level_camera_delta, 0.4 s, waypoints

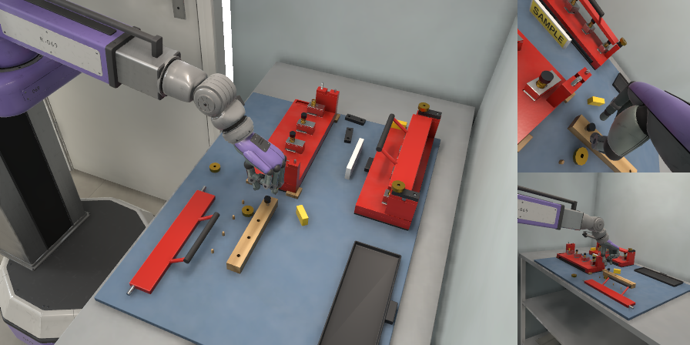R 17 734 717, -5 99 -14, 94 0 -33, 9, tips 15 27 122, 15 67 123, 7 36 87, -9 31 79, -18 32 71. Base. Camera 820, 0 69 72, 100 0 0

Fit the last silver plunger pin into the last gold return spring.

R502530498500500500500t500500500i500500500m500500500r500500500l500499500 B500500500
